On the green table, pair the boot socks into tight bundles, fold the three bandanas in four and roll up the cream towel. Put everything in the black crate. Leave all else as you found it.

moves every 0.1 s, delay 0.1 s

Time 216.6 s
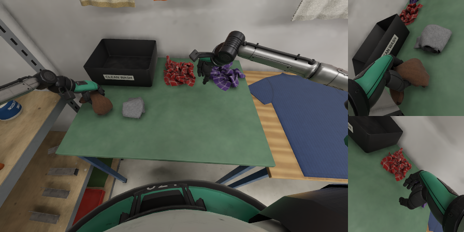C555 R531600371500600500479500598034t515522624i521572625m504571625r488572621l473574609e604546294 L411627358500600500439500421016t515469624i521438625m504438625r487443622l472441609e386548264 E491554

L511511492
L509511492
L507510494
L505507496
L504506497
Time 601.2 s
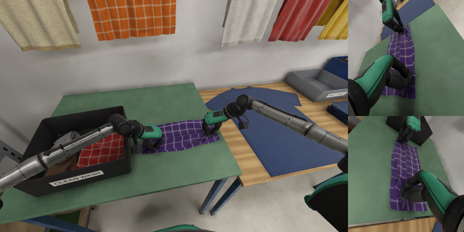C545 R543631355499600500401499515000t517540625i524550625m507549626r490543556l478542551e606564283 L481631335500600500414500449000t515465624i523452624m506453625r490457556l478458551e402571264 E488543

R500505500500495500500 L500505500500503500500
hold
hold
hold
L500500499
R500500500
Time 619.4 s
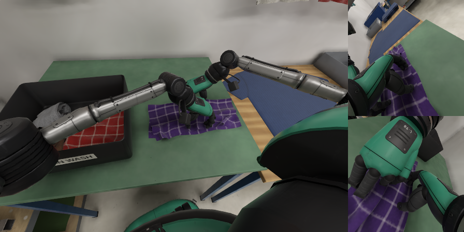C551 R523605350499600500401499487065t515507624i524587625m506587625r491540566l479540560e605546299 L528605325501600501401501485054t515487624i524416625m506419625r491459561l479460555e437554273 E474546

R499501505 Lr499499500l500500501
R499501507 Lm500501500r500500501
R499501507t500499500 Lr500500502l500500502
R499501507 Lr500500502
R499501506 L499504499r500500502l500501502
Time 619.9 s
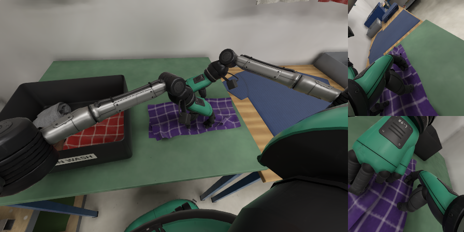C551 R522605353499600500401499487066t516506624i524587625m507587625r491540566l479540560e604548300 L528605325501600501401501485053t515487624i524418625m506421625r490459562l479460556e437554273 E474546

R500501507
R500501507
R499501507 Lr500500501
R499501507t498500500m499500500
R499501507t498501501
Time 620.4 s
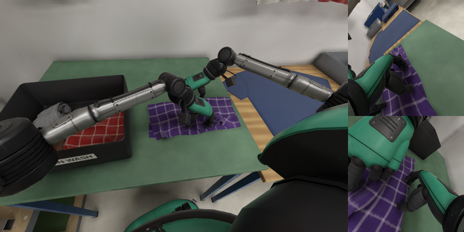C551 R522605356499600500401499487066t516506624i524587625m507587625r491540566l479540560e602550301 L528605325501600501401501485053t514487624i524418625m506421625r490459564l479461558e437554273 E474546

R499501507 Ll500500501
R499501506
R499501506
R499501507t499500500i499498500m500499500
R499501506t500504500i499496501m500497500r500500498l500500498
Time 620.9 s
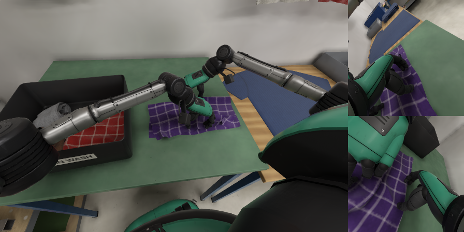C551 R522605359499600500401499487066t515506625i524587625m506587625r491540566l479540560e600551303 L528605325501600501401501485052t514487624i524418625m506421625r490459564l478461559e437554273 E474546

Rt500507500i499495501m500496500r500500497
Ri500496500m500496500l501500497
Rr500500497
Ri500498500m500498500r499500497l500500498
Rt499502499i500498500m501498500l500500498
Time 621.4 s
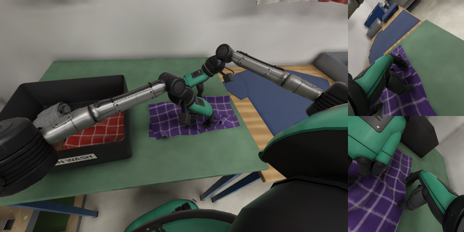C551 R521605360499600500401499487056t516511625i523581625m506583625r491540563l479540557e599552303 L528605325501600501401501485052t514487624i524418625m506421625r490459564l478461559e437554273 E474546

R500500501t499501499r500501498
R500498501i500498500m500498500r500501500
R500494500500498500500t499501500i500498500m500498500l500500501
R501490499500496500500r500500502
R501489496500493500500t500501500l500500502
R501494493500488500500t500496500i500506500m500505500r500500502
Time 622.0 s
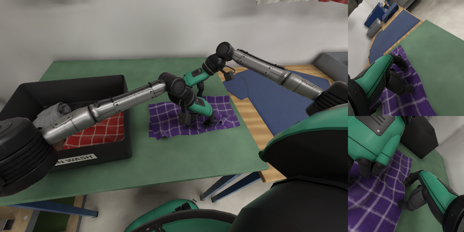C551 R521603360499600500401499485052t515512624i523578626m506580625r490541562l479540556e599552304 L528605325501600501401501485052t514487624i524418625m506421625r490459564l478461559e437554273 E474546

R501500492500487500500t500494500i500509500m500508500r500500502l500500502
Rr500500502
R500502498r500500502l500500502
hold
Rr500499501
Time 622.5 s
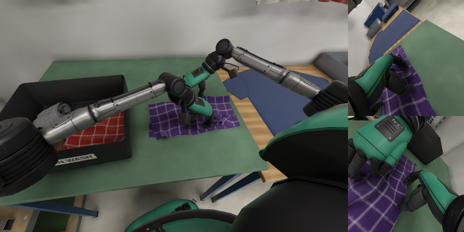C551 R522602358499600500404499471065t515507624i523587626m506587625r490541565l478540559e598552304 L528605325501600501401501485052t514487624i524418625m506421625r490459564l478461559e437554273 E474546

hold
R500501500
R500503500
R500504500 L499505500
R500505500
R500505500
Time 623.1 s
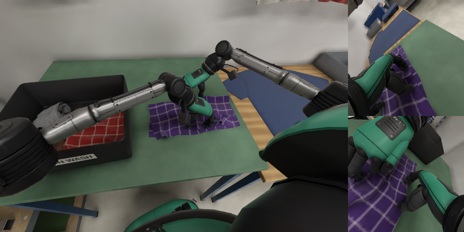C551 R522603357499600500404499471066t515506624i523587626m506587625r490540566l478540559e598552304 L528605325501600501401501485053t515487624i524418625m506421625r490459564l478461559e437554273 E474546

R500505501
R500505501
R500505501 L499504499
hold
hold
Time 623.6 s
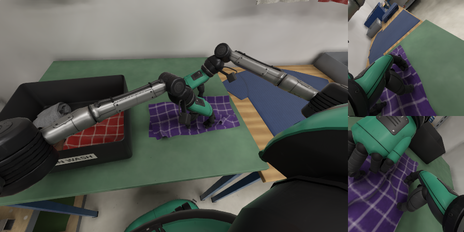C551 R522605358499600500404499471066t515506624i523587626m507587625r490540566l478540559e597553304 L528605325501600501401501485052t515487624i524418625m506421625r490459564l478461559e437554273 E474546

Rt500501500m500499500
R500503500t500506500i500496500m500495500 Lt501495500i500504500m500503500
R501504500 L499505500t501491500i500506500m500505500r500500498l501499498
Ri500496500m500495500 Lt501487499i500508499m500506499r500500497
Rt500506500i500495500m500495500 Lt501487499i500508499m500506499l501499497
R500505501m500495500 Lt501489498i500507499m500506499r500500497
Rt500505500i500495500m500495500 Lt501492499i500507500m500505500r500500497l500500498
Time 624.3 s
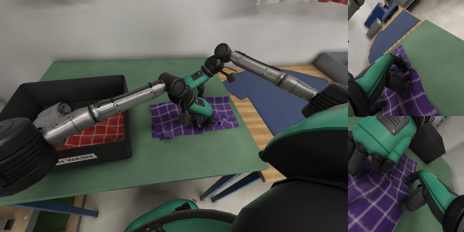C551 R522605358499600500404499471057t515510624i523582625m507581625r490540566l478540559e597553305 L528605325501600501401501485033t514475623i524426624m506428624r490459562l479460556e437554273 E474546

Rt500505500i500495500m500495500 Lt501494499i499506500m500505500l500500498
R501504501t500505500i500495500m500495500 Lt501496500i500506500m500504500r500499497l500500498
Rt500505500i500495500m500495500 Lt501495500i500506500m500504500l500499498
Rt500505500i500495500m500495500 Li500505500m500504500r500499498l500499498
R501505500t500505500i500495500m500495500 Lt500496499i500505500m500504500r499499498
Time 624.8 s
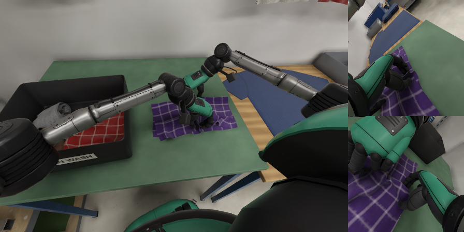C551 R522605358499600500404499471047t515514624i524577625m507574625r490540566l478540559e597553305 L529605325502600501401502485017t516467622i523433624m506435624r490458558l479459553e437554273 E474546

Rt500505500i500495500m500495500 L498505500t500496499i500505500m500504500l500499499
Rt500505500i500495500m500495500 Lt500496499i500505500m500504500r499499499l500499499
R501504501t500505500i500495500m500495500 L499505501t500496499m500503499
Rt500505500i500495500m500495500 Lt500496499i500503499m500503499
Rt500505500i500495500m500495500 Li500503500
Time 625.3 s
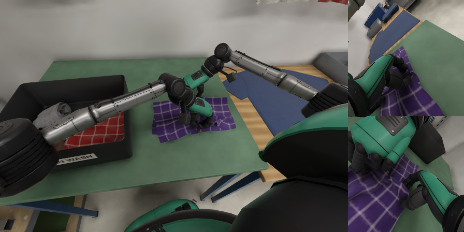C551 R522605358499600500404499471035t515518624i524570625m507567625r490540566l478540559e597553305 L529605325502600501401502485005t516461621i523440624m506441623r489457556l478458551e437554273 E474546

R500505500t500505500i500495500m500495500 L498505501m500502500
Rt500505500i500495500m500495500 Lt500498500
Rt500505500i500495500m500495500 Lt500497500i500502500m500502500
Rt500505500i500495500m500495500 Lm500502500
R501504501t500506500i500495500m500494500 Lt500496499i499503500m500503500
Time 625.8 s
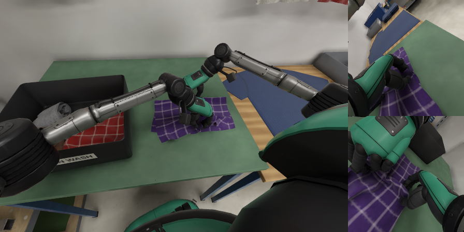C551 R522605358499600500404499471024t515522624i524562625m507559626r490540566l478540559e597553305 L529605325502600501401502485003t516460622i523442624m506443623r489457556l478458551e437554273 E474546

Rt500506500i500495500m500494500 Lt500495499
R501505501t501506500i500495500m500494500 Li499504500m500503499
Rt501506500i500495500m500494500 Li500504499m500503498
Rt500507500i500495500m500494500 Lt500494498m500504499
Rt500507500i500495500m499495500 Li500504499
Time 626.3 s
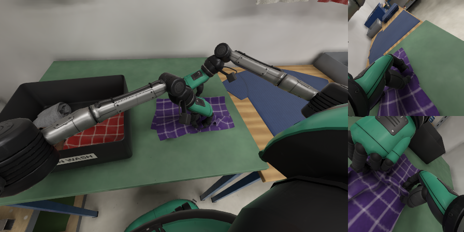C551 R522605358499600500404499471009t515528625i524554626m507550626r490540566l478540559e597553305 L529605325502600501401502485002t516460622i523443624m507444624r489457556l478458551e437554273 E474546

R500505500t500507500i500494500 L498505500
R500505500t500502499i500494498
Rt501509498i499496499m500496498 Lt501493498m499504498
Rt501515496i498496498m500494497r500501498l501500498 L498505501
R500504501t502519495i498496498m499494496r500500497 Li499504499m499505498
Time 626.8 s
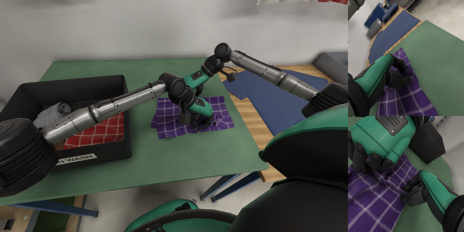C551 R522605358499600500404499471001t515531625i523547625m506546625r490540566l478540559e597553305 L529605325502600501401502485001t516460622i523444624m506444624r489457556l478458551e437554273 E474546

Rl501500497
Rr500500497
R500505500r500500497l500500498
Rr500500497l500500498
Rr500500497l500500498
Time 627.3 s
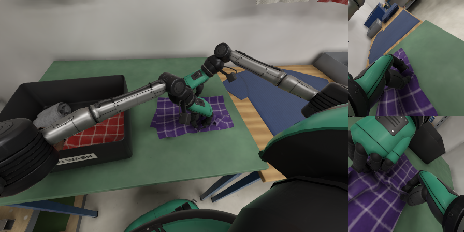C551 R522605358499600500404499471000t514532625i523547624m505547625r490540561l479540556e597553305 L529605325501600501401502485001t516460623i523444625m506444625r489457556l478458551e437554273 E474546

Rl500501498
Rr500501497l500501498
Rl500501498
Rl500501498
R500504501r499501499
L498505501
R500505501r499502499
hold
